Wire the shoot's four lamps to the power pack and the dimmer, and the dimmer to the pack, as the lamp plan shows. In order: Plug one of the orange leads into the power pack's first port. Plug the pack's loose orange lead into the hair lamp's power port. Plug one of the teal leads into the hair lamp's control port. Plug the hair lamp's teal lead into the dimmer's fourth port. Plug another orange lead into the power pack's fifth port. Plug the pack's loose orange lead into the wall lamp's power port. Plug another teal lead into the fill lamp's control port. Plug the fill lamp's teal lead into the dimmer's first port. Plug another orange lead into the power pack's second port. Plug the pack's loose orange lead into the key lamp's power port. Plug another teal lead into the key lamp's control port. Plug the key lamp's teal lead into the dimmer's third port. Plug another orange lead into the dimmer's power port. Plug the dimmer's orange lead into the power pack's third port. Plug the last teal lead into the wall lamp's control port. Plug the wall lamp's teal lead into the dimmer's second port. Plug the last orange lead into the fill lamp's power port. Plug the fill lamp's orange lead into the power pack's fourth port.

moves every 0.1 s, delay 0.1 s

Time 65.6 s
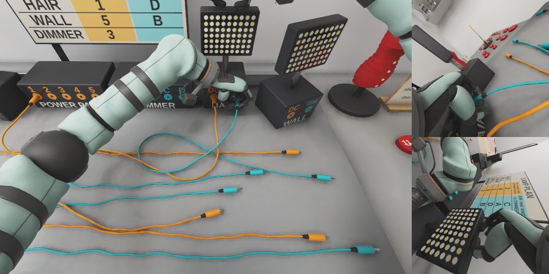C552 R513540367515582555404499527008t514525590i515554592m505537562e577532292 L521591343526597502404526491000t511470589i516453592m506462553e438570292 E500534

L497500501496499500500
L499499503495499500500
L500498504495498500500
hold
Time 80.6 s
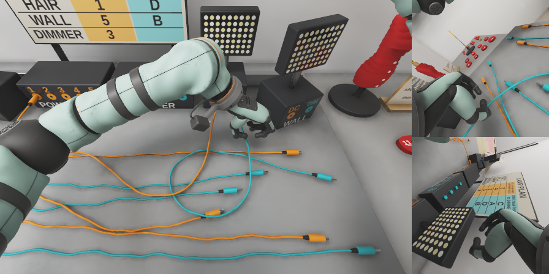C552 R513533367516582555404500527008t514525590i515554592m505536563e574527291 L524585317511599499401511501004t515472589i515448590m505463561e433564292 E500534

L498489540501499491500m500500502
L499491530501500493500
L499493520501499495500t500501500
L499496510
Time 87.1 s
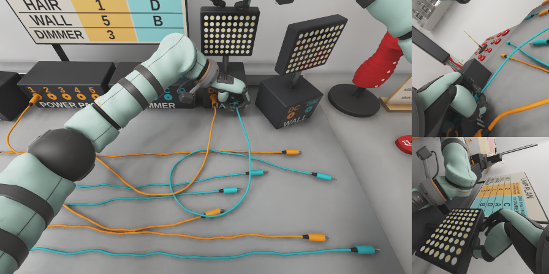C552 R513540367514582556403499526008t515524590i515554592m505536563e577532292 L521592344526597500403526501000t518465590i518458591m505463556e442569292 E500534

Lt496511502i497489501m500501504
Lt496508501i497493501m500500503
Rt500500501 Lt498503499i499498500m500500502
Rt500501500 Lt500500499
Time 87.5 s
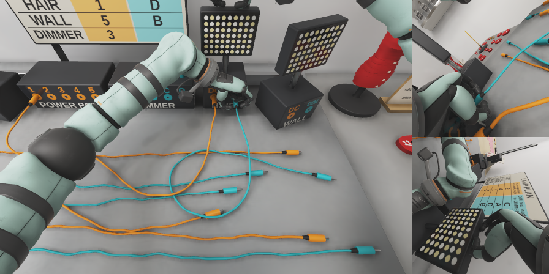C552 R513540367514582556403499526008t515524590i515554591m505536563e577532292 L521592344526597500403526501009t514477591i514445592m505464562e442568292 E500534

hold
hold
R500504499 L499498500
R500507499 L498496501t500498500i500503500
Lt500495500i501505500
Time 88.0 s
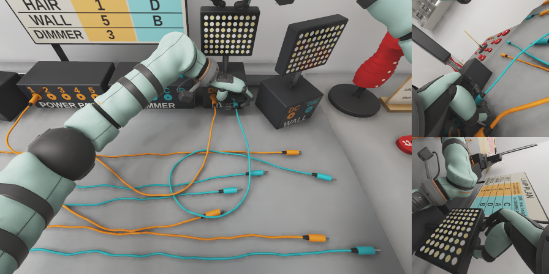C552 R513540367514582556403499526008t514525590i515554591m505536563e578532292 L521592345526597500403526501009t514476590i514445592m505464563e442568292 E500534

Li501505500
Li501506500
Lt500503500i500503500
Ri500500502 Lt501495496i501508495m500500498
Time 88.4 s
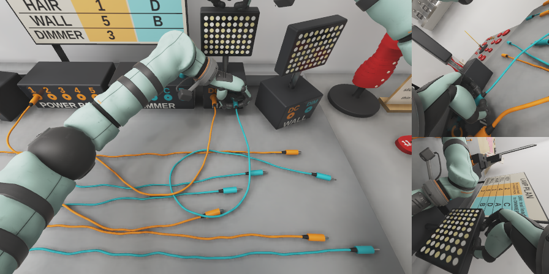C552 R513541367514582556404498526008t513525589i515555590m505536563e578533292 L521592345526597500403526501003t514472591i515450592m505464563e442568292 E500534

Rt502499500 Lt502486492i503514490m500500497
Lt503479487i504518486
Lt503481489i504517488m500500497
Ri500500503 Lt503480489i504518488m500500497
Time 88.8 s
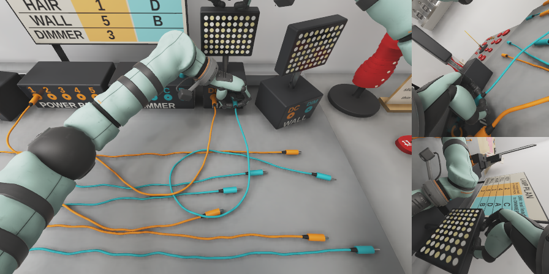C552 R513541367514582556404498526008t514525589i515554590m505536563e578533292 L521592345526597500403526501000t515471589i516453590m505464560e442568292 E500534

Rt502500500 Li504518487
Lm500500497
hold
hold
L500499501m500500498
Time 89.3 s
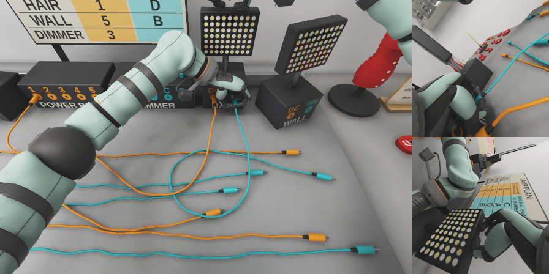C552 R513541367514582556404498526008t515525589i515554591m505536563e578533292 L521592345526597500403526501000t515471589i516453591m506464556e442568292 E500534

R501507500i499501503 L500499504
L499499505
Rt500500501 L499499506i504519486m500499499
Rt499500501i500501502 L499499507
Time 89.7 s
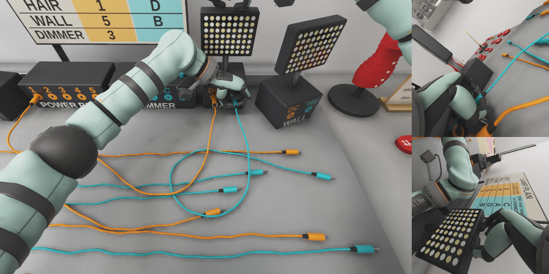C552 R513540367514582556404498526008t516525589i514555592m505536563e578533293 L521592346526597500403526501000t516471589i516453591m506464554e443567293 E500534

L498499508
Rt499500501 L497500509499499500500
Rt499500501 L498500508
hold
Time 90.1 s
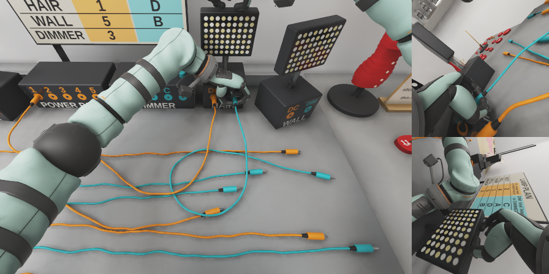C552 R513541368514582556404498526008t515525590i514555592m505536563e578533293 L521592349526597500403526501000t517470589i516453591m506463553e445566294 E500534

Ri500500501
Rt500499501
hold
R500507502t500497501i500502501 Lt500485491i503515490m500500499
R500502500 L499499501t500495497i501506497m500500499
R500497499500500500500t500496501i500503501 L500499498500500500500t500501500i500500501m500500501
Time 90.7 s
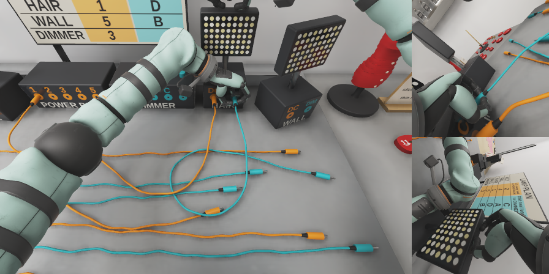C552 R513541368514582556404498526008t514525590i514555592m505536563e577533293 L521592349526597500403526501000t519471589i516453591m506463553e446566294 E500534

R500496499 L500499498t500501500i500499500m500500501
Lt500501500i500498500
Rt501500500i500500499 Lt500502500i500498499
Rt500501499i500499499 Lt499503500i500497499
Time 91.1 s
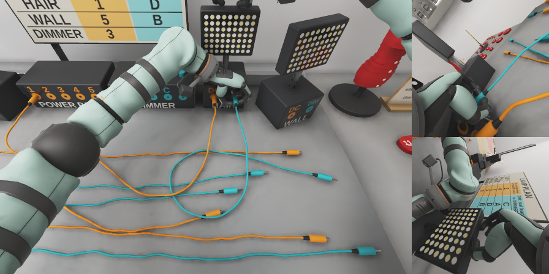C552 R513540366514582556404498526013t514521591i514558593m505536563e578532291 L521591347526597500403526501004t519473590i516451592m506463554e444566292 E500534

Lt499503500
hold
L499499498t498499501i499498501m500501504
R500498498 L499498498t498499501m500501506
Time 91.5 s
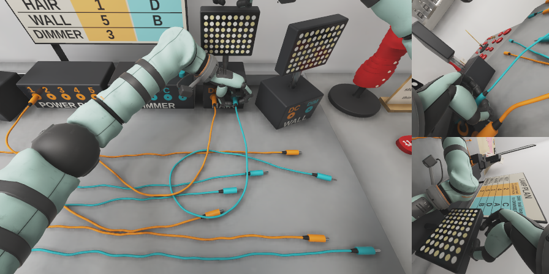C552 R513539366514582556404498526012t514522590i514557592m505536563e578532291 L521591347526597500403526501009t518476590i516448591m506463554e444566292 E500534

R501491494500501500500 L498495497t497499501m500501506
R504485488500502501500 L498492496t498500500m500500504
R513489476498507503500 L497490495i500499500m500500503
R523499465497512504500 L497488494
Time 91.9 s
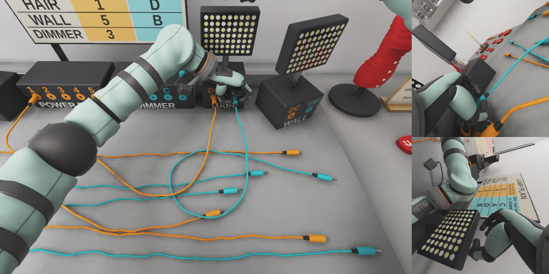C552 R515536363514582555404497529012t514522590i514557592m505536563e580530290 L520589346526597500403526501008t515475591i515446592m506464561e443566292 E500534

R531509459496515506500 L498487492
R535516456495517507500 L499486488
R537519456495518507500t500502500i500497499m500500499 L501486483
R538520458495519507500t500501500i500499500 L500486481501500500500
